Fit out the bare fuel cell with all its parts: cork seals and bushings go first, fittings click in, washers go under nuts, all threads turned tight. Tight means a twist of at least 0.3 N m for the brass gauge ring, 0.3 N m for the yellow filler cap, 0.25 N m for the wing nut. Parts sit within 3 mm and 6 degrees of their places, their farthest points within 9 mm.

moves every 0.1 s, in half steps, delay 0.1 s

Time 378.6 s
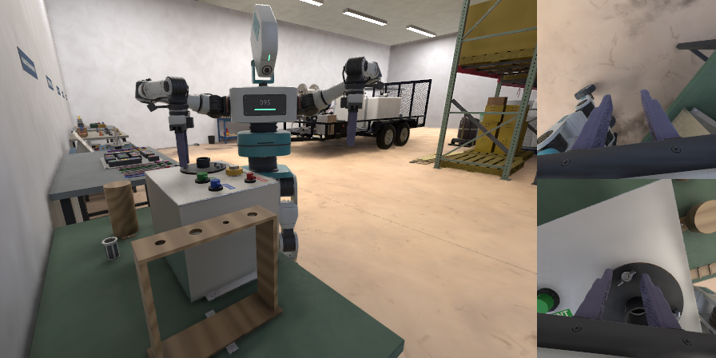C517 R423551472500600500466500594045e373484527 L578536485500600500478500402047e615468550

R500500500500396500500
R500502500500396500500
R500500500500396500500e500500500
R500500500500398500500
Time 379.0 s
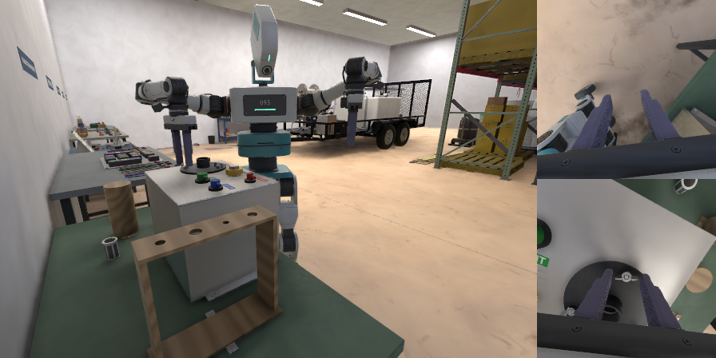C517 R423551472500600500410500543045e373485527 L578536485500600500478500402047e615468550

R500498500500398500500
R500500500500396500500
R500500500500396500500e500500500
R500500500500398500500
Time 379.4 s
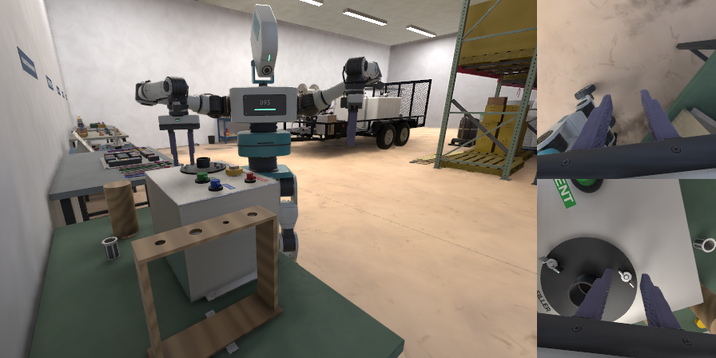C517 R423551472500600500406500467045e373486527 L578536485500600500478500402047e615468550

R500500500500398500500
R500500500500396500500
R500500500500396500500
R500500500500396500500e500500500
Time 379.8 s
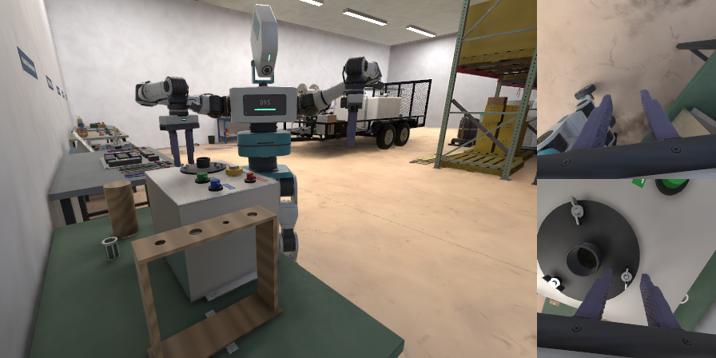C517 R423551472500600500455500410045e372487527 L578536485500600500478500402047e615468550

R500500500500396500500
R500500500500398500500
R500500500500398500500
R500502500500396500500e500500500
